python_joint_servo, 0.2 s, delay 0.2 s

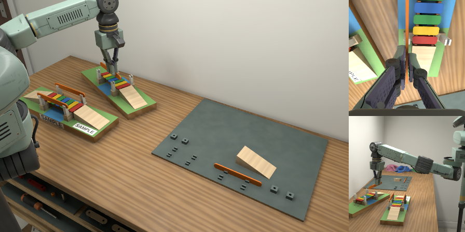R joints -60 106 79 87 74 101 81, 749 131 153, -1 -1 -100, 93 -37 0, 3. Torso joints 618. Base. Camera -32 -551 693, 71 38 -60, 49 -87 2
arm.servo_j([-1.041, 1.846, 1.385, 1.516, 1.293, 1.768, 1.416])
arm.gripper.move(0.003)
torso.move(0.618)
base.move(0.000, 0.000, 0.000)

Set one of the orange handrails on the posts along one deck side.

arm.servo_j([-1.048, 1.816, 1.431, 1.417, 1.346, 1.742, 1.562])
arm.gripper.move(0.000)
